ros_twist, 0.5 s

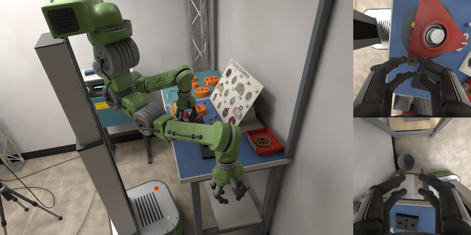R 286 -576 131, 10 -2 -99, -97 24 -10, 25, tips 18 -20 146, 18 21 147, -18 21 147, -18 -20 147. L 348 -112 120, 0 0 -100, 100 -5 0, 20, tips 19 18 146, 18 -18 146, -18 -7 143, -18 6 143. Base. Camera 9 -951 759, 27 79 -56, 92 -38 -11

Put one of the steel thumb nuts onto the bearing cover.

right_twist: {linear: {x: 0.000, y: 0.000, z: 0.000}, angular: {x: 0.00, y: 0.00, z: 0.00}}
right_gripper: {position: 0.025}
right_thumb: {thumb_x: 0.000, thumb_y: 0.000, thumb_z: 0.000}
right_index: {index_x: 0.000, index_y: 0.000, index_z: 0.000}
right_middle: {middle_x: 0.000, middle_y: 0.000, middle_z: 0.000}
right_ring: {ring_x: 0.000, ring_y: 0.000, ring_z: 0.000}
left_twist: {linear: {x: -0.029, y: 0.024, z: 0.000}, angular: {x: -0.01, y: 0.00, z: -2.16}}
left_gripper: {position: 0.005}
left_thumb: {thumb_x: 0.000, thumb_y: 0.000, thumb_z: 0.000}
left_index: {index_x: 0.000, index_y: 0.000, index_z: 0.000}
left_middle: {middle_x: 0.000, middle_y: 0.000, middle_z: 0.000}
left_ring: {ring_x: 0.000, ring_y: 0.000, ring_z: 0.000}
cmd_vel: {linear: {x: 0.000, y: 0.000}, angular: {z: 0.000}}
